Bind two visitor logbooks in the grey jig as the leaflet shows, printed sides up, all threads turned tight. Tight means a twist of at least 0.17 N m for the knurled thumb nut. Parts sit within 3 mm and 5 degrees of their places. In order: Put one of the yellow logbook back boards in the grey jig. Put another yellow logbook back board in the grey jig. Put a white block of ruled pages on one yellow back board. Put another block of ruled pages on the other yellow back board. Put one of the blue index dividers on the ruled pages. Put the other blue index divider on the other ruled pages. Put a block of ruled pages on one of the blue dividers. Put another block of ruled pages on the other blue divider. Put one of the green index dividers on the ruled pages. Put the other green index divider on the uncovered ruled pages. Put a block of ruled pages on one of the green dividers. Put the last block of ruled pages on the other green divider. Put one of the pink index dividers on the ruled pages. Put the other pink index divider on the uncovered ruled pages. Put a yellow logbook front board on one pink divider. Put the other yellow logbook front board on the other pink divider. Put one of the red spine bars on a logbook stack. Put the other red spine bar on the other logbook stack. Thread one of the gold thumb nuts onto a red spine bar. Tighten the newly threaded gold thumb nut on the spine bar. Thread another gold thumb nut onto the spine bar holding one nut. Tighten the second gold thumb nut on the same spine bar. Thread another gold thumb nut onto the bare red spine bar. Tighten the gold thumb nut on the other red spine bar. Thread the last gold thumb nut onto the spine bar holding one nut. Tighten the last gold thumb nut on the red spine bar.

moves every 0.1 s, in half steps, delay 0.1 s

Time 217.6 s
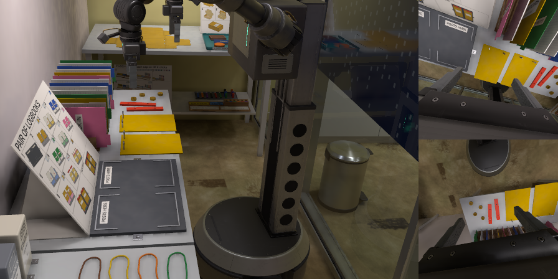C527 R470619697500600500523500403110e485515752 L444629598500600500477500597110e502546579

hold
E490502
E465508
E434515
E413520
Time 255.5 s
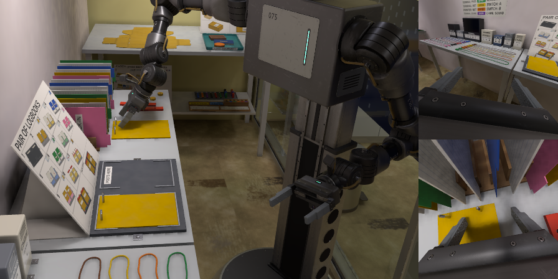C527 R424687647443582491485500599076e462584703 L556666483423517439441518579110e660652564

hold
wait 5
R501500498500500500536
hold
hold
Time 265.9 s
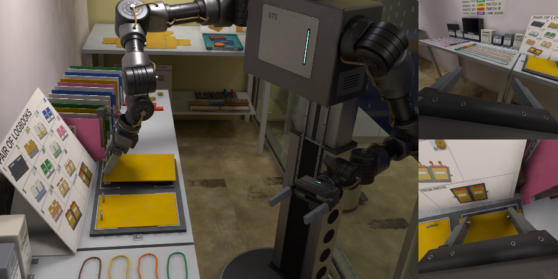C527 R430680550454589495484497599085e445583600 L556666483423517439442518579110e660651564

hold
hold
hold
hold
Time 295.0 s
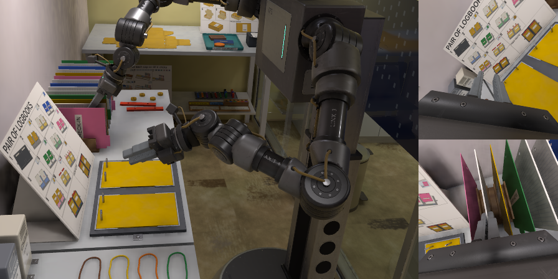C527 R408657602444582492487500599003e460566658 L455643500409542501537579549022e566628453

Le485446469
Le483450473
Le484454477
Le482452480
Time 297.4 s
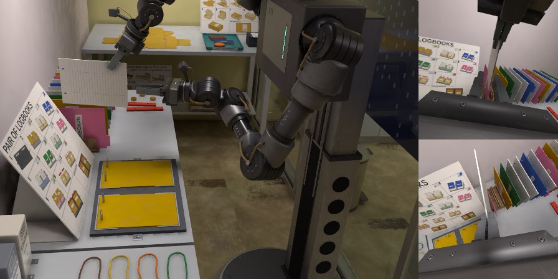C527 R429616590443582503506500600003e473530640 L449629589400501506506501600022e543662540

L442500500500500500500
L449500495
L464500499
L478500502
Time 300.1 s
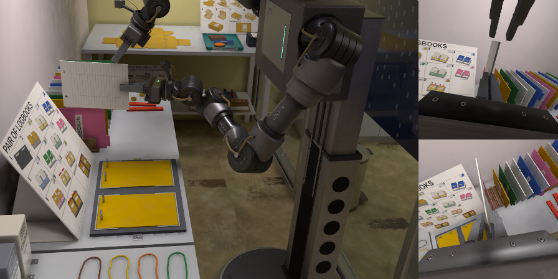C527 R434607590443582503505500600021e478522640 L438631585400502505505513599002e537660536

R497498512500498498500 L532514453464498497500
R472510547500494498500 L530516455464498497500e516508460
R455516581500490498500 L528516457464496497500e516508462
R451518597500488500500e474526611 L528514459464496497500
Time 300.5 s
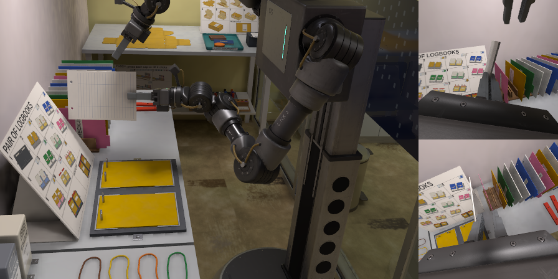C527 R430609598443582501501500600021e476522650 L445634575400505502504538592002e541661527

R453516595500488500500 L532514457464498497500
R454518591500488500500 L534514453464498497500
R458518582500488502500 L531514451466498497500
R461526576500490500500 L531514451464498497500e540514478
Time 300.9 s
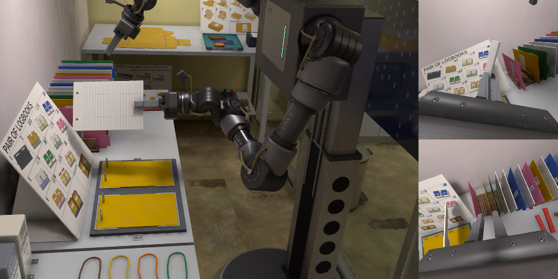C527 R419613620443582495491500600021e473529673 L453637564400508499505564577002e547663520

R464536568500490500500 L530516453464496497500e549516483
R471550557 L528518455464496499500e544510478
R478564544500496500500 L531522449464498499500
R486582525 L538534432466498497500
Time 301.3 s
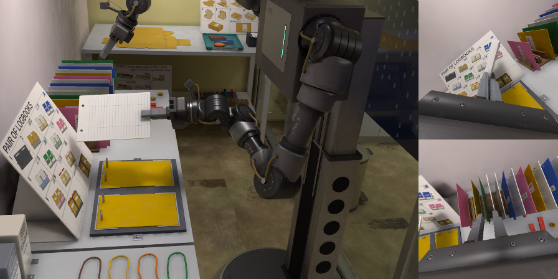C527 R414623630444583493487500599021e472538686 L459641555401509495505580559002e556665514

R493594511e476584522 L542542418468498497500
R498602502e473594513 L542550412468498497500
R500588502e480574504 L538552416466498497500
R502548502498500502500e492534501 L536550418466498499500
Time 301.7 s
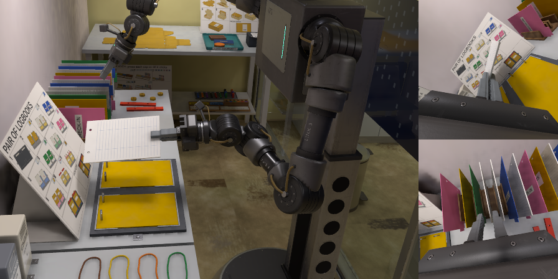C527 R412643632444583493487500599021e467555688 L467651538401510492506592538002e568663495

L540552416468498499500
R502496498 L540550416468498497500
L540554416466498497500e544460433
L536554418466496497500e539462442
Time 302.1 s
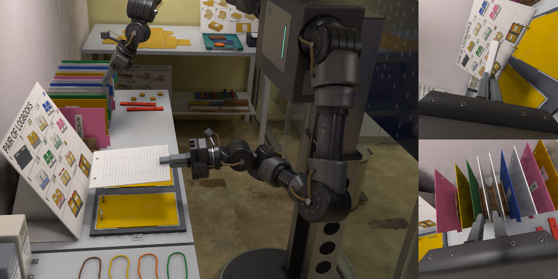C527 R413644632443582492487500599021e467556688 L476662520401509488507599514002e579655478

L530550433472498497500
L516542462
L507532487
L502516498
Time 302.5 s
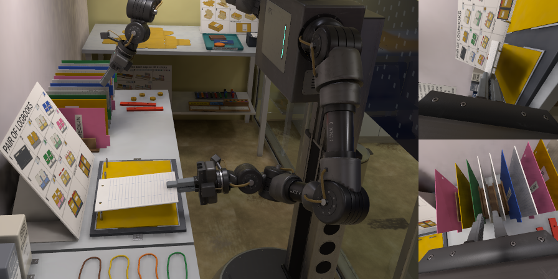C527 R413645632443582492487500599021e467556688 L480672510401509486509600501002e584651473

hold
hold
hold
hold
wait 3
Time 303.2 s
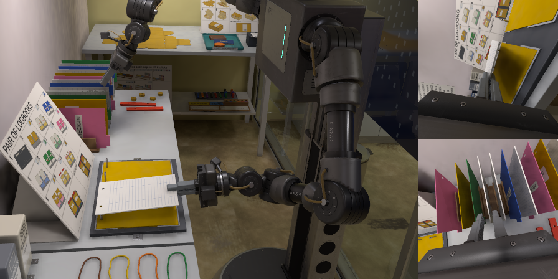C527 R413645632444582492487500599021e467556688 L480672510401509486509600502002e584651473

hold
R486520499 L500506502498498502500
R472540497 L500512504
R466550497502500500500 L500514504
R470544497 L498512502
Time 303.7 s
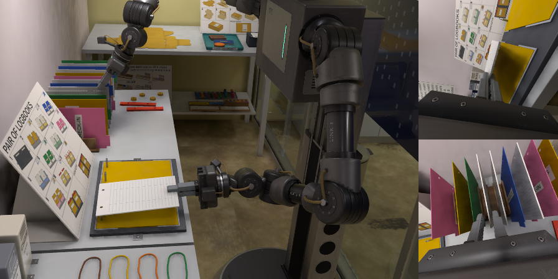C527 R408651631444582493487500599021e465561686 L480674511401508485508600501002e584652475

R478534498 L500510500
R484522500 L500506500
R492512499 L502506500
R498504500500500502480 L504508500
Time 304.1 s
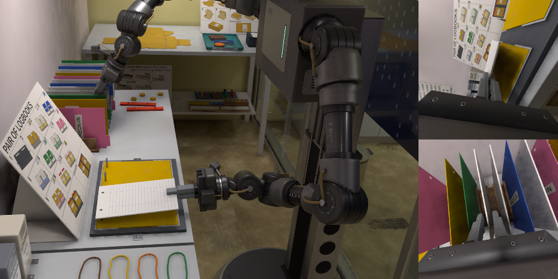C527 R404657631444582493487500599021e464565684 L480676511401508485508600501002e584653475

L502510500
L500512500
L500510500
L500506502
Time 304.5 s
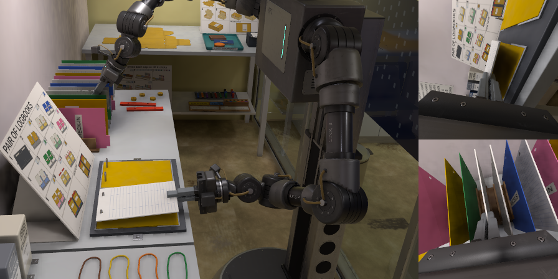C527 R404657631443582493487499599003e464566684 L480678511401508485508600501002e584653476

L500508502
L500514500500500502500
L502516500
L502514500498500502500
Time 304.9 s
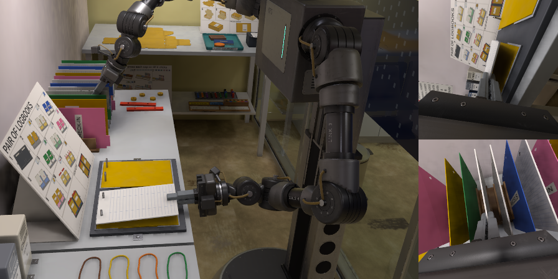C527 R404657631443582493487500599003e464566684 L480681511401507485507600501002e584654477

hold
hold
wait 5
R500498502500500500500
hold
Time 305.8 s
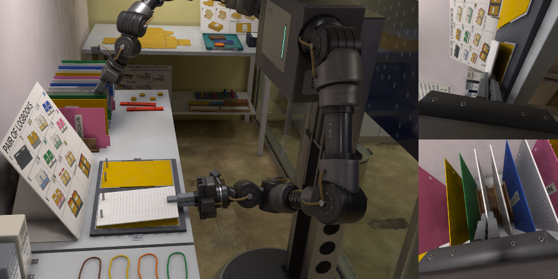C527 R404657631443582493487500599003e464566684 L480682511401507485507600500002e584654478

hold
hold
R500480502 L500500500500500500512
R500458502 L506500501
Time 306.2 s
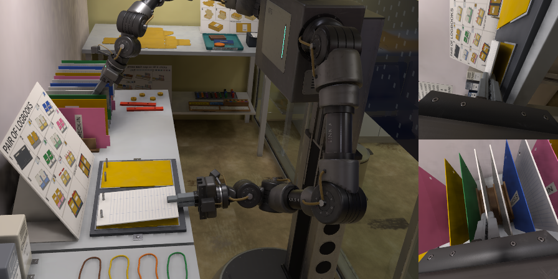C527 R404657631443582492487500599003e464565685 L480682511401507485507600500002e584654478

R500428502 L531498505
R502406502e513436505 L557496509e532496497
R502392502e516428504 L565480510e537492492
R502392500e518432504 L555460509e537490490
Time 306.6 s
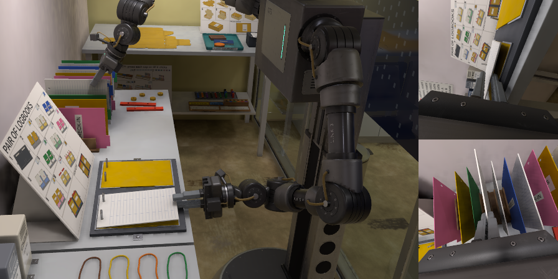C527 R404640631443582493487500599003e467553686 L487681512401508485508600500014e590653477

R500392498e520436504 L531438513502500502500e538494500
R500394498e522438502 L506422524506500501500e523502508
R505410489e519444492 L487430535518500502500
R514426475500502500500e512454477 L476448546530502503500
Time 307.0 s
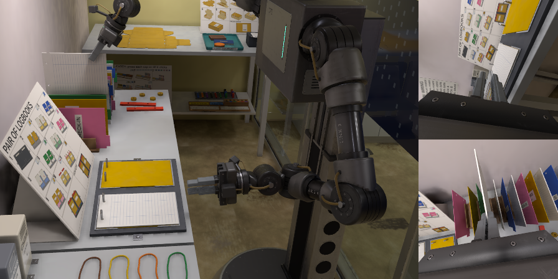C527 R404618631443582493487500599003e471540686 L493668516401508485507600504014e594653478

R529460447500508500500e499468452 L469464555537502505500
R541492426500510500500e489480429 L466470560539502504503
R550510411500510500500e488484413 L462470562539504504500
R553514408500512500500 L462468564539504504500
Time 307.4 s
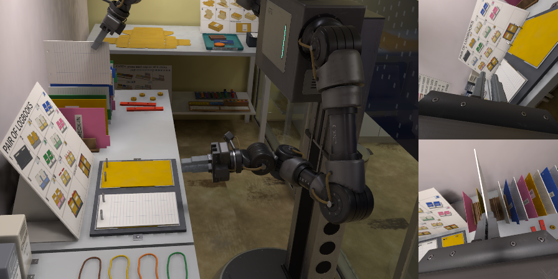C527 R411611619443582496492500600003e470534673 L486660528401508489505595530017e588660487

R554514410500512500500 L462468566539504504500
R554514410500512500500 L464468566538502502500
R554514410500512500500e513480382 L464468564536502503500
R550514417500510500500e521480387 L464468564537504505500
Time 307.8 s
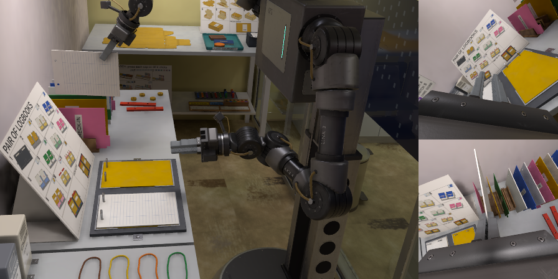C527 R423615599443582501501500600003e470532650 L478653542401508493503583556017e579665500

R533506447 L464468564537504505500
R512502481500502500500 L464468566538504502500
L462466568538502502500e450506561
L460468568536502503503
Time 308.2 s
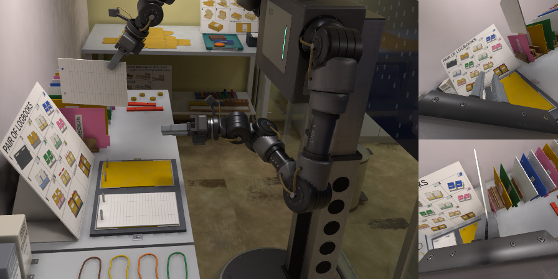C527 R429616590443582503505500600003e472531641 L470646555400507497503564577017e569668514

L462468564536504503500
L464468562539504504500
L466468562539502504500
L466466564536502503500
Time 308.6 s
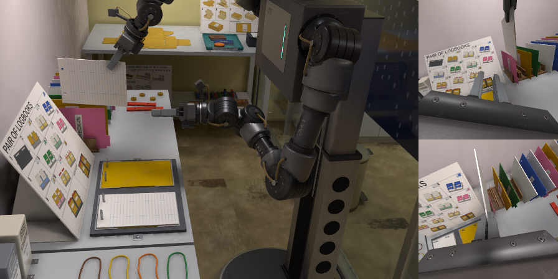C527 R428616590443582503505500600003e472531641 L462640569400504501503540591020e560668527

L464466566536504503500
L466468562534504503500e458486546
L480482538522502502500e459486516
Le463488490
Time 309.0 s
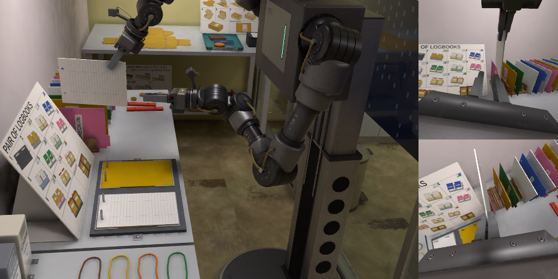C527 R428616591443582503505500600003e472531641 L454633582400502504504516599020e551665537

L498498500504500500500e468490481
L486486521514502501500e475490512
L470476545526502503500
L456480540522502502500
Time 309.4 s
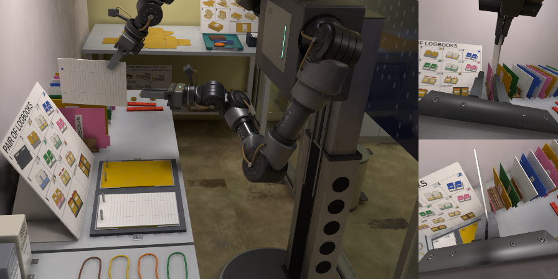C527 R428616590443582503505500600003e472531641 L452631585400501504504507600020e545663539

L446492521
L442500504
L446500499
L458500498
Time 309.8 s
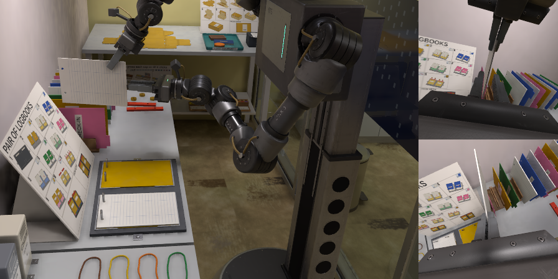C527 R428616590443582503505500600003e472531641 L440629590400500505505500600020e538659540

L472500503
L486500503
L496498500
hold
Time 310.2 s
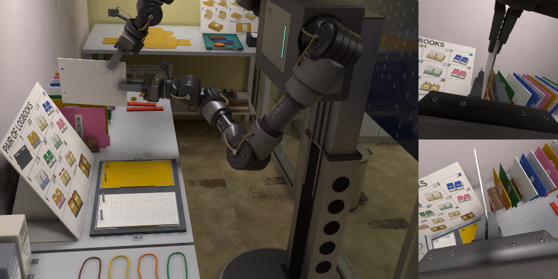C527 R428616591443582503505500600003e472531641 L435629590400500505505500600020e535658540

hold
L500500500500500500480
hold
hold
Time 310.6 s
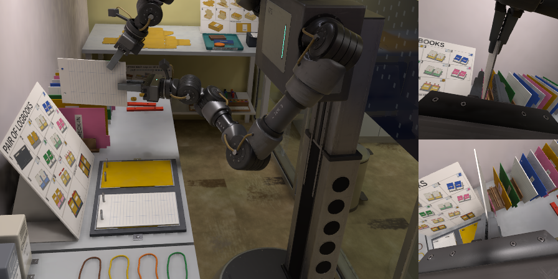C527 R428616590443582503505500600003e472531641 L435629590400500505505500600015e535658540

L502500500
hold
hold
hold
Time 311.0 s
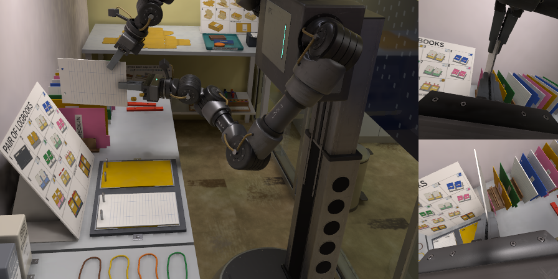C527 R428616590443582503505500600003e472531641 L435629590400500505505500600002e535658540

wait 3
R500500500500500502518
hold
hold
R502500500502500500500
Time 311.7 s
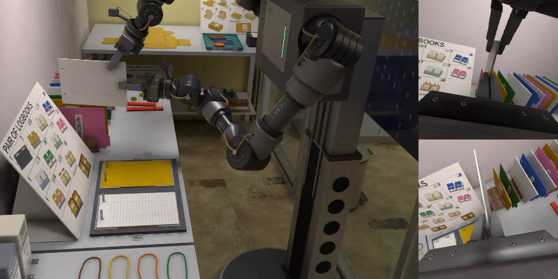C527 R428616590443582503505500600021e472531641 L435629590400500505505500600002e535658540

R508492499
R518474498e522466496
R526460498e532450495 L506502495492500501500e497500490
R532454499e530454499 L521506484478498500500e502502480
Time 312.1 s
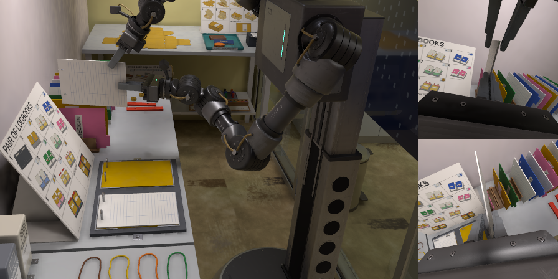C527 R431612590443582503505500600021e476525640 L435630590400500505505503600002e535658540

R528464497e520468502 L530512473468498497500
R514482499 L531516471461498496500
R496498516500498500500 L529516471462498498500
R477508552500496500500 L529516471462498498500
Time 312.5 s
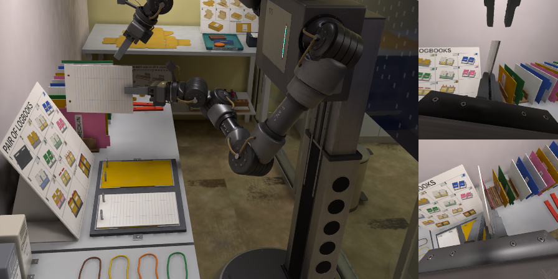C527 R434607592443582503504499600021e478521642 L443633583400504503504532595002e538660534

R466512584500494500500 L528514473462496498500
R463512596500492498500 L530514475462496498500
R463512596500492498500 L530516477464498497500e538516496
R465510592500492500500 L530518473464498497500e542518500
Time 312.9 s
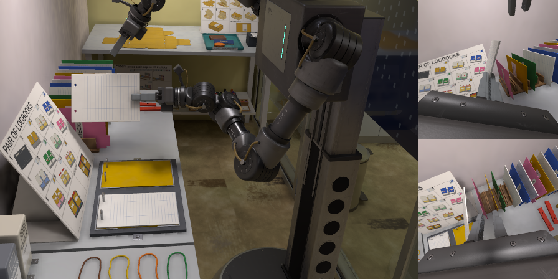C527 R427609610443582500499500600021e475524662 L448636578400507500504554584002e543662532

R465512592500492500500 L531518471462496498500e542518500
R464510590500492500500 L530518473462496498500e547516504
R465512592500492500500 L528524475462498498500e544514498
R466514590498492500500 L530528475462498498500
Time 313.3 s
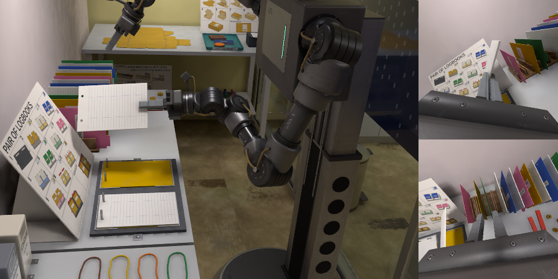C527 R419612629443582497493499600021e476529684 L454640572400509496504575566002e553666531

R468518583500492500500 L531534471464498497500e542512482
R471522571500492502500e511548577 L535540468464498497500e559514486
R476534561500494502500e506554566 L539550468462498498500
R481550552500496500500e503554550 L538554472462498498500
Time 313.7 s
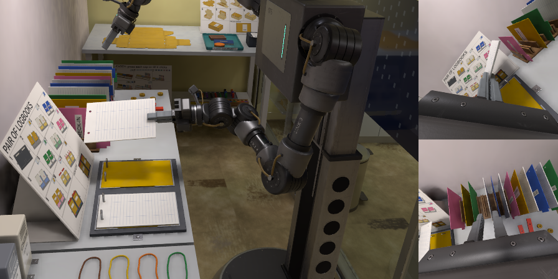C527 R413617645443582493488500599021e478539701 L462649566401509492505591542002e564669527

R484566540e496564539 L534558475464496497500
R490582523e488570523 L532560473464496497500
R495594511e485564509 L534562475461498496500
R500598502e482558498 L534560475461498496500
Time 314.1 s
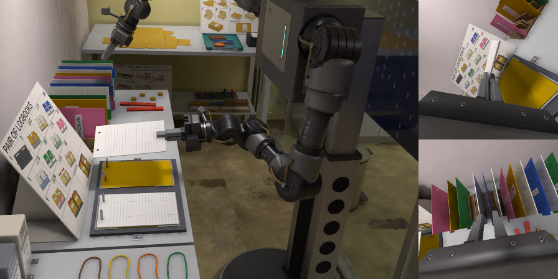C527 R410634651444582493487500599021e476552706 L469662561401509488507599515002e572670521

R502580500 L528554479470498497500
R502540498 L515546489484500500500
L506534495494500501500
L502516498
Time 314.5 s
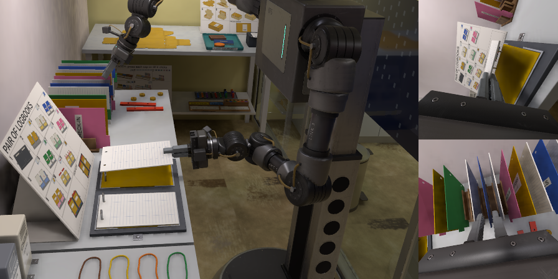C527 R410645651444582493487500599021e474559705 L473672558401508486508600500002e576669518

hold
hold
hold
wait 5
R486520497 L502506500
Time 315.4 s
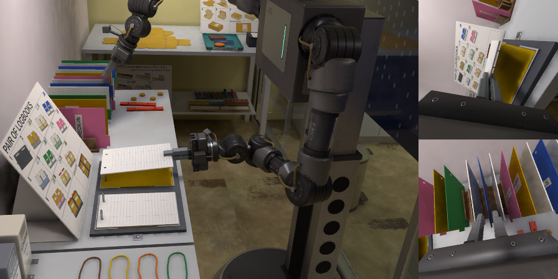C527 R410645651444582493487500599021e474559705 L473672558401508486508600501002e576669518

R471540495 L502510498502500498500
R465548493 L500512498
R469542493498500502500 L498510498500500500500
R477534494 L500510500
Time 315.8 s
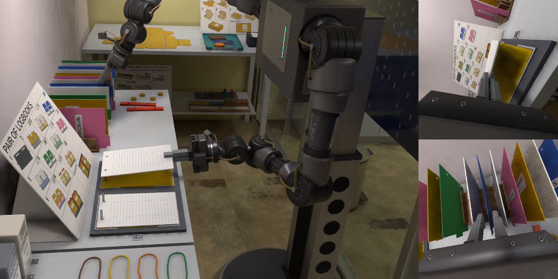C527 R404652650444582493487500599021e471565701 L473674557401509486509600501002e576669518

R486524497 L500506500
R492512499 L502506500
R498502500500500500480 L504506500
R500500500 L502510500
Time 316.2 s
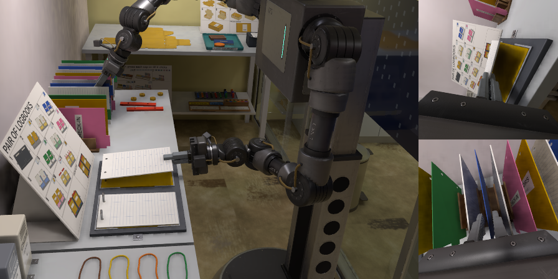C527 R401657649443582492487500599021e470567700 L473676557401509486509600501002e577669518

L500514498
L500510500
L500506502
L500510502
